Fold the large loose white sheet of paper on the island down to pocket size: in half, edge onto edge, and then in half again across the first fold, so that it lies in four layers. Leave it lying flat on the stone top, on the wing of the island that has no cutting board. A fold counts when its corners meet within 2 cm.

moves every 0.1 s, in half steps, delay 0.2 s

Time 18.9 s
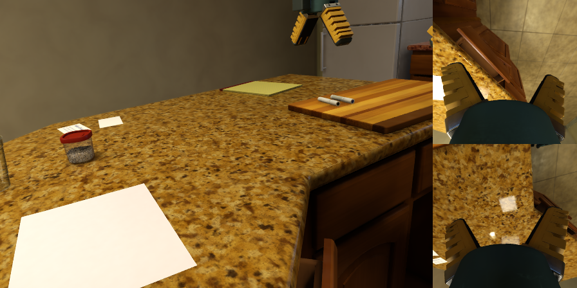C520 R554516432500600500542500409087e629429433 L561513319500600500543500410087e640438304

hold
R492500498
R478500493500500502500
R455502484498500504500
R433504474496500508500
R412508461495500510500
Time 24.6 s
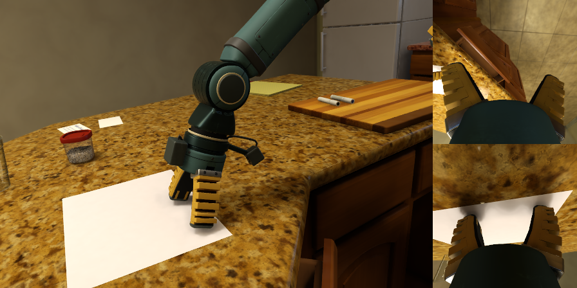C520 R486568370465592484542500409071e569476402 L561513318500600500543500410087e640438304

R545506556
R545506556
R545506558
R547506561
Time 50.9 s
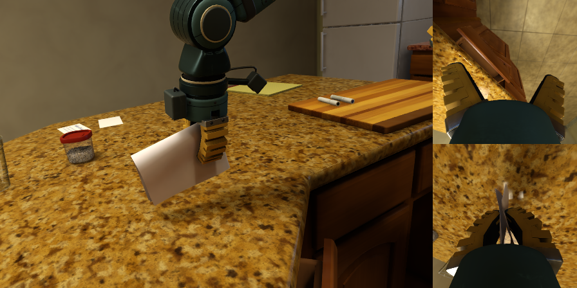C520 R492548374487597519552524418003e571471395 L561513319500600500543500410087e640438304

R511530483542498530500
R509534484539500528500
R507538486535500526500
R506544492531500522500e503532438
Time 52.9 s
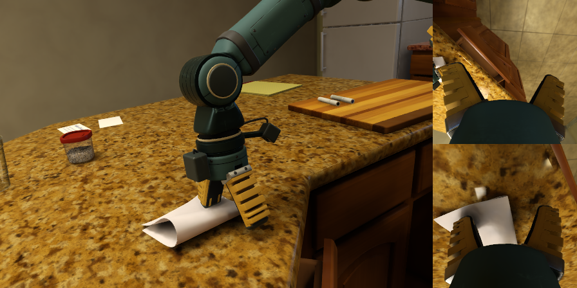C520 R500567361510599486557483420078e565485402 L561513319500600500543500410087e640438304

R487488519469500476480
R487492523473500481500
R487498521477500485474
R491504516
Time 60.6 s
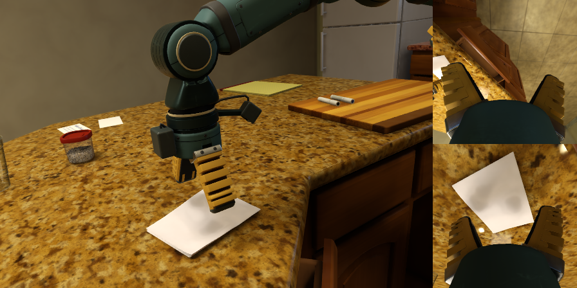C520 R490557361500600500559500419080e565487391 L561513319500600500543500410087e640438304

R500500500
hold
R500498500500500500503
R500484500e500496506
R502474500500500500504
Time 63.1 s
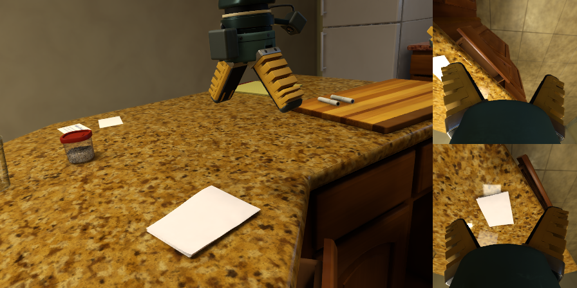C520 R511529367500600500566500425087e582455406 L561513319500600500543500410087e640438304

hold
hold
hold
hold
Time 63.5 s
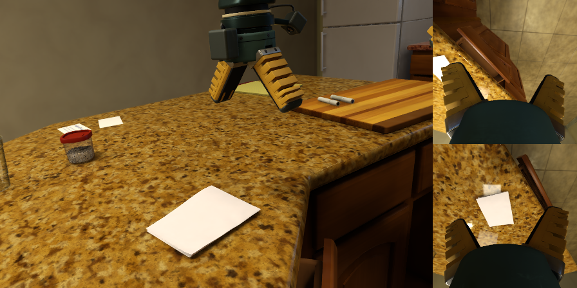C520 R511529367500600500566500425087e582455406 L561513319500600500543500410087e640438304

hold
hold
hold
hold
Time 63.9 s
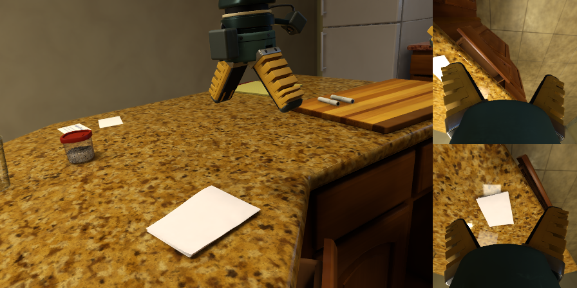C520 R511529367500600500566500425087e582455406 L561513319500600500543500410087e640438304

done
